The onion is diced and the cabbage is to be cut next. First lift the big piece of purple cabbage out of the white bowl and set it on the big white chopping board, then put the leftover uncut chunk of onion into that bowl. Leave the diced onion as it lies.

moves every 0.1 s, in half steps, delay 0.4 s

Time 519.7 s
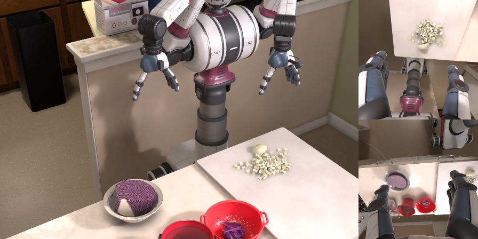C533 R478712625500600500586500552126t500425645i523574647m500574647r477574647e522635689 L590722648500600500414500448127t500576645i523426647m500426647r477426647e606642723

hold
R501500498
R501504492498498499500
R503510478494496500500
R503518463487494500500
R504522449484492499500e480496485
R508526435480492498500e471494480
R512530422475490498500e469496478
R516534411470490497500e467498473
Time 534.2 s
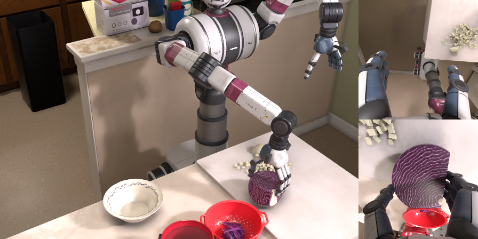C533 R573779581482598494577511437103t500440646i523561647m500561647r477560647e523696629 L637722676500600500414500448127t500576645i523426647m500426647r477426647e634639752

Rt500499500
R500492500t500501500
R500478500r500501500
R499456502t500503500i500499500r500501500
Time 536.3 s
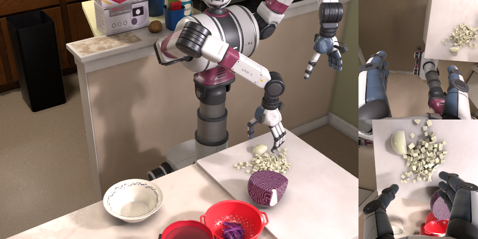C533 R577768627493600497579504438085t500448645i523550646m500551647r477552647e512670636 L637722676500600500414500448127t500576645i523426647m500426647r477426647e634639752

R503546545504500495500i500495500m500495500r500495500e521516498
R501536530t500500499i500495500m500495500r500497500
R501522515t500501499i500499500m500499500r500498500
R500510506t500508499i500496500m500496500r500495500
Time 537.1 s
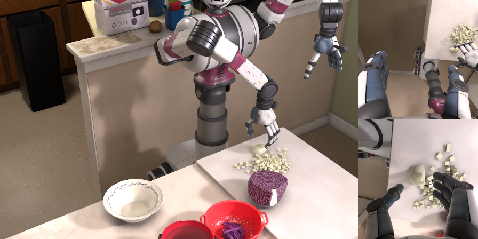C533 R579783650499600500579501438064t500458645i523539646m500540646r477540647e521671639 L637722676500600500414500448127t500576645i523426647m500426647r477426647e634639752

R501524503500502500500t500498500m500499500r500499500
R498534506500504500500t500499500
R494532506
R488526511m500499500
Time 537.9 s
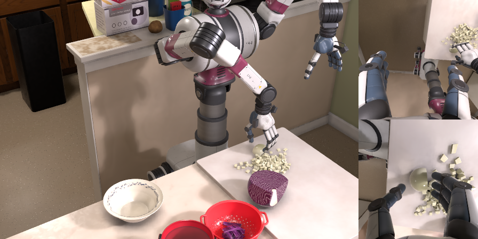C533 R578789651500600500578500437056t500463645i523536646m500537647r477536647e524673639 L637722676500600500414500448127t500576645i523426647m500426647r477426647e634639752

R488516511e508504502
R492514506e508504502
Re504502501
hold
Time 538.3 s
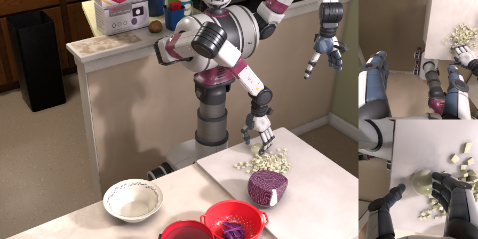C533 R575792654500600500578500437056t500463645i523537646m500537647r477536647e525673639 L637722676500600500414500448127t500576645i523426647m500426647r477426647e634639752

Rm500499500
hold
hold
Rm500498500
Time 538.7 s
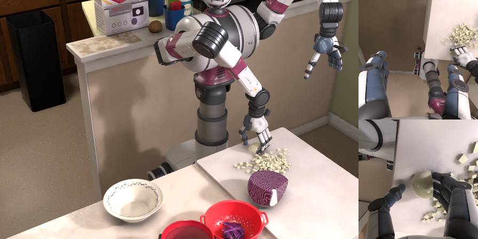C533 R573794655500600500578500437056t500463645i523536646m500537646r477537646e526673640 L637722676500600500414500448127t500576645i523426647m500426647r477426647e634639752

Rt500499500
hold
hold
hold
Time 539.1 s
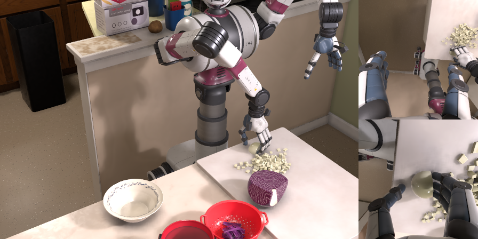C533 R573794655500600500578500437056t500463645i523536646m500537646r477537646e526673640 L637722676500600500414500448127t500576645i523426647m500426647r477426647e634639752

hold
Rm500498500r500498500
hold
Ri500500501m500497501r500498501
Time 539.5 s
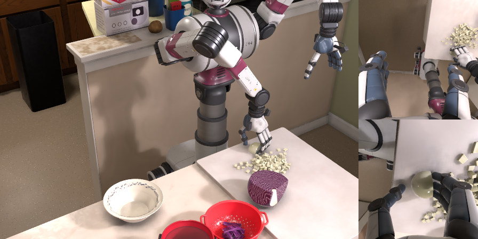C533 R573794655500600500578500437056t500463645i523536646m500537646r477537646e526673640 L637722676500600500414500448127t500576645i523426647m500426647r477426647e634639752

hold
hold
hold
Rm500497500
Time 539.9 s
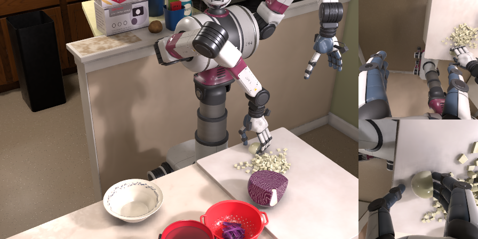C533 R573794655500600500578500437056t500462645i523536646m500537646r477536646e526673640 L637722676500600500414500448127t500576645i523426647m500426647r477426647e634639752

Rt500508500i500492499m500491499r500491499
Rt500512500i500487499m500487499r500487499
Rt500512500m500487499
Rt500512500i500488500m500488500r500488500
Rt500501500i500501500m500501500r500501500
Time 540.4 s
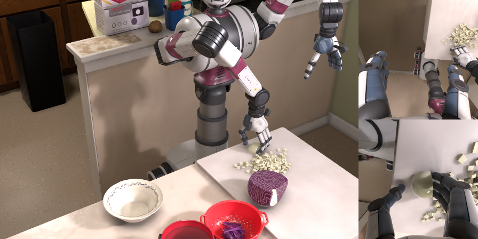C533 R573794655501600500578499437056t500462645i523536647m500536647r477536647e526673640 L637722676500600500414500448127t500576645i523426647m500426647r477426647e634639752

Rt500507498i500499499m500499499r500499499
Rt500514496i500496498m500496498r500496498
Rt500518494i500492498m500492498r500492498
R501498498t500517495
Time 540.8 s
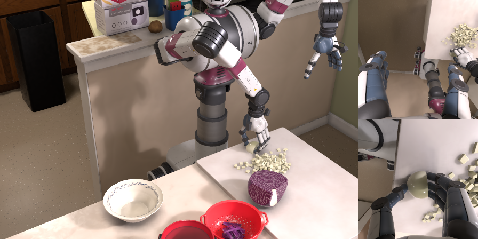C533 R573794655500600500578500437038t500469646i523525647m500525647r477526647e526673640 L637722677500600500414500448127t500576645i523426647m500426647r477426647e634639752

R501486498i500491498m500491498
R500464500r500491498
R498440499e466468502
R488426492e446462500
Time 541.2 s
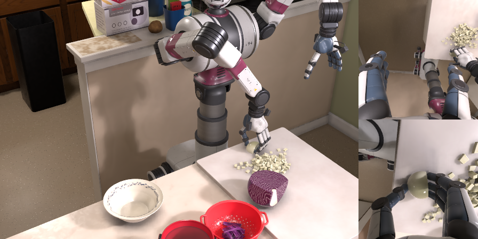C533 R573794655500600500578500437037t500470645i523525646m500526646r477526646e526673640 L637722676500600500414500448127t500576645i523426647m500426647r477426647e634639752

R468420475e422460494
R444432459e405468489
R424460442e398484484
R412486434e399498482
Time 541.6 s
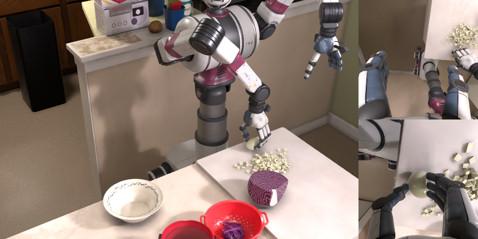C533 R573787655500600500578500437034t500472644i523524646m500524646r477525646e522669640 L637722676500600500414500448127t500576645i523426647m500426647r477426647e634639752

R410498434499500502500e400506485
R408500433e401510489
R408500433e401514494
R409498431e401518500
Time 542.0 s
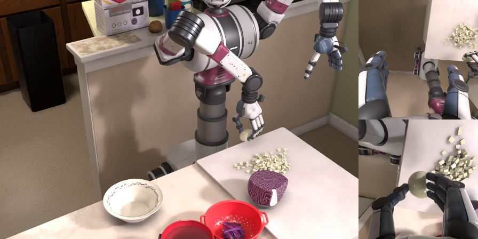C533 R562774647500600500578500437034t500472644i523524646m500524646r477525646e503662638 L637722676500600500414500448127t500576645i523426647m500426647r477426647e634639752

R409500431e404522505
R408502433e407524510
R409500431e412526514
R409500431e419528516
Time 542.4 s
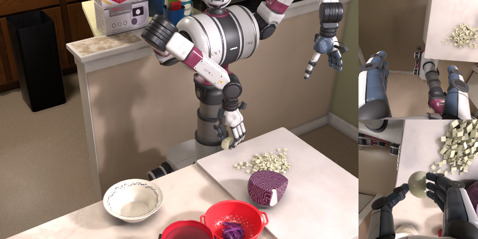C533 R543773633500600500578500437034t500472644i523524646m500524646r477525646e481665636 L637722676500600500414500448127t500576645i523426647m500426647r477426647e634639752

R409500431e425530518
R407500431e433530521
R407500431e439532520
R407498431e446534518
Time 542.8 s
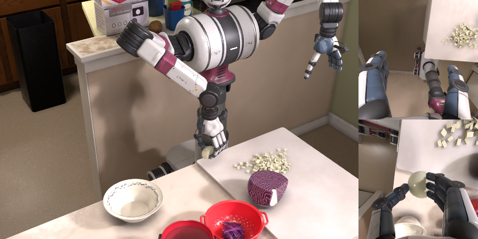C533 R524773619501600500578500437034t500472644i523524646m500524646r477525646e460670638 L637722676500600500414500448127t500576645i523426647m500426647r477426647e634639752

R409498429e455530517
R407500429e464528514
R407500431e472528510
R407500431e479526506
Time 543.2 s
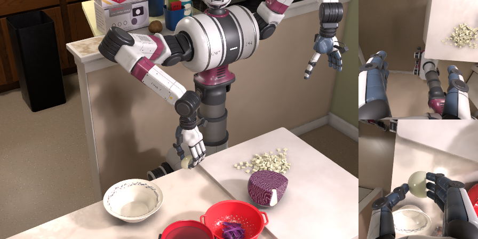C533 R504773605501600501578500437034t500472644i523524646m500524646r477525646e445677642 L637722676500600500414500448127t500576645i523426647m500426647r477426647e634639752

R407504431e490522499
R410508432e498522493
R417512436e504522489
R429514446
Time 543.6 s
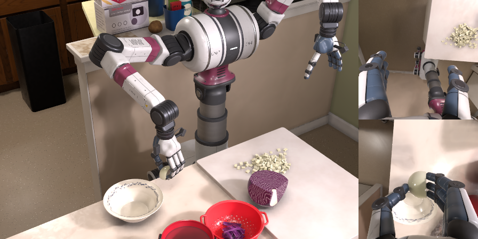C533 R485773591501600501578500437034t500472644i523524646m500524646r477525646e436685645 L637722676500600500414500448127t500576645i523426647m500426647r477426647e634639752

R448510458
R469506473
R485502487
hold
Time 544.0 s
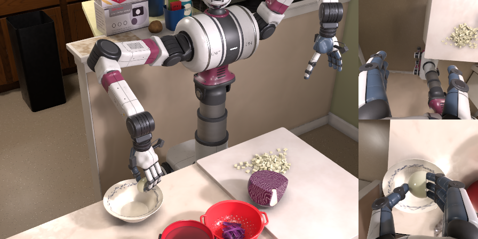C533 R466775577500600501578500437034t500472644i523524646m500524646r477525646e434690644 L637722676500600500414500448127t500576645i523426647m500426647r477426647e634639752

hold
hold
R502512501
R502526501
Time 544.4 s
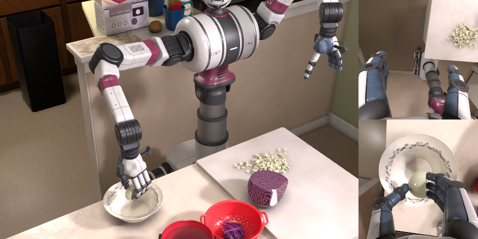C533 R459777571500600500578500437034t500472644i523524646m500524646r477525646e436692642 L637722676500600500414500448127t500576645i523426647m500426647r477426647e634639752

R499544502
R499556502
R499560502
R500556500
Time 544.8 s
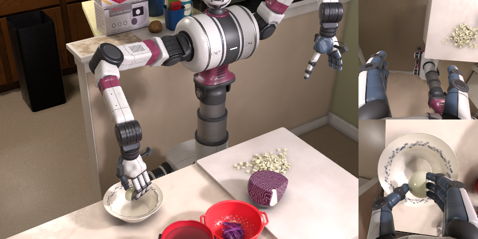C533 R459779571499600500578500437034t500472644i523524646m500524646r477525646e436692642 L637722676500600500414500448127t500576645i523426647m500426647r477426647e634639752

R500544500
R500530500
R500520500
R500516500
